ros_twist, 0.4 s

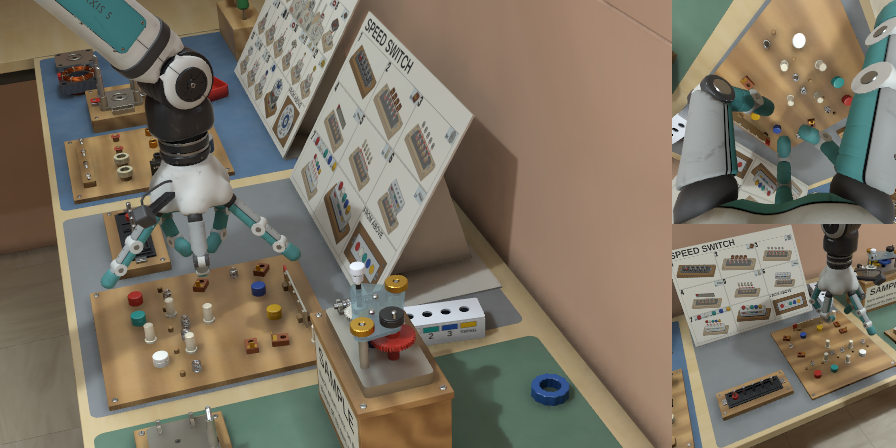R 551 154 916, 0 0 -100, 17 99 0, 39, tips 0 -31 133, 113 -37 129, 15 21 133, -15 21 133, -113 -37 129. Camera 335 -1027 1642, 28 82 -50, 93 -35 -6

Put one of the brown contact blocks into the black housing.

twist: {linear: {x: 0.054, y: -0.086, z: -0.082}, angular: {x: -0.01, y: 0.00, z: -0.17}}
gripper: {position: 0.030}
thumb: {thumb_x: 0.000, thumb_y: -0.006, thumb_z: 0.000}
index: {index_x: -0.004, index_y: 0.001, index_z: 0.004}
middle: {middle_x: -0.005, middle_y: -0.008, middle_z: -0.004}
ring: {ring_x: 0.005, ring_y: -0.008, ring_z: -0.004}
little: {little_x: 0.004, little_y: 0.001, little_z: 0.004}
